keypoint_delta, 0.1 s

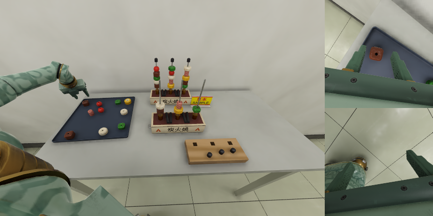R 505 680 -76, 0 100 0, 87 0 -50, 110. L -508 399 560, -16 92 36, 91 0 41, 53. Base. Head 30 42. Camera 1277, 0 67 74, 100 0 0

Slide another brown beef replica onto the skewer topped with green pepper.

R500500500 L498530499501501499500501501 B500500500
